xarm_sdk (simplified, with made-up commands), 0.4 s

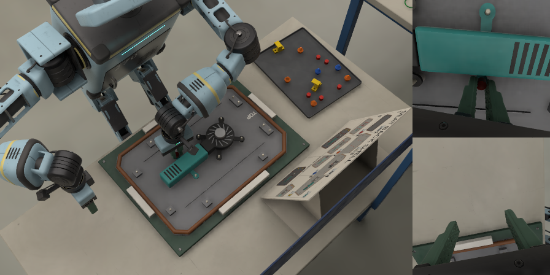R 392 -422 136, 0 0 -100, -100 2 0, 70. L 408 -106 29, -1 0 -100, -16 -99 0, 14. Base. Camera 1037 -492 1438, -38 31 -87, 67 74 -3
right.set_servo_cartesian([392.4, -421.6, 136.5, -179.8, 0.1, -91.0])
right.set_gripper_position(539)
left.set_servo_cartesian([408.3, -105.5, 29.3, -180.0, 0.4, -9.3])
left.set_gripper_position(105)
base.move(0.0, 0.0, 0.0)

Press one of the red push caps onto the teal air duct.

right.set_servo_cartesian([392.7, -421.5, 136.3, -179.8, 0.1, -91.0])
left.set_servo_cartesian([407.9, -105.4, 9.2, -180.0, 0.4, -9.3])
left.set_gripper_position(0)
base.move(0.0, 0.1, 0.0)
